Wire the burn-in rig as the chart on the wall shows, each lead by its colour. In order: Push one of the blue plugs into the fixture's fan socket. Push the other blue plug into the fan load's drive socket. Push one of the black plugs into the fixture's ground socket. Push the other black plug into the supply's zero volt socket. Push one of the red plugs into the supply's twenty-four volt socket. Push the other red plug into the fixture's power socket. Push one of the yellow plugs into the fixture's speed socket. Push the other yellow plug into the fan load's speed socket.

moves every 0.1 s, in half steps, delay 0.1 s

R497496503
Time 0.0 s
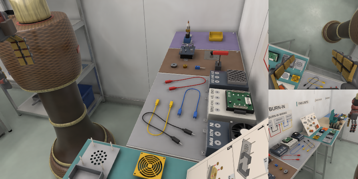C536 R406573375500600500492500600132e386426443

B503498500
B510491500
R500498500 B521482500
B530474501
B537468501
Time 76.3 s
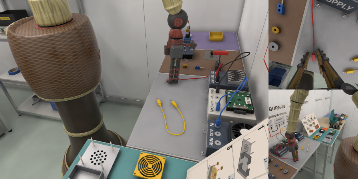C536 R536634448494600499505499400028e497470457

hold
hold
hold
hold
R497486499
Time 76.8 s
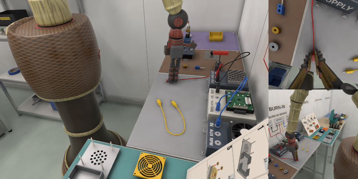C536 R537634448494600499505499400011e497470457

R499470498501500497500
R503444492500502496500
R506424482504504494500
R513410464517510493500
R523410447532516493500
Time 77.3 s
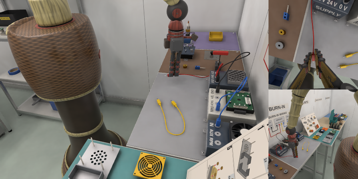C536 R538620445498600503502503400011e490458454

R528424437547518487500
R527442435557518481500
R525458435562520466500
R524466438563522454500
R520474444557526440500
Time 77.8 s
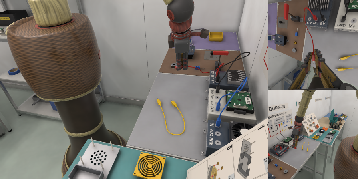C536 R545606429522586546493548413011e479459428

R521478446547532431500
R521484450532538426500
R521488450516542424500
R524492453495546426500
R527496454478550431500
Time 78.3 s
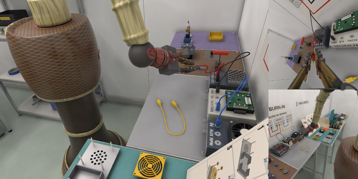C536 R550603415578543546507567426011e468476412

R529500455457552442500
R531506455439554452500
R536510451424552462500
R539518449417550472500
R542530450431538481500
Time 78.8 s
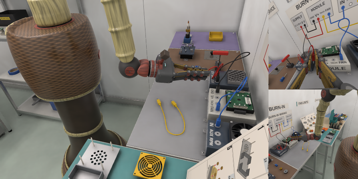C536 R560604403598516493490519402011e472492423

R541544457453526487500
R530540468476514490500
R515530485490506496500
R504514498
hold
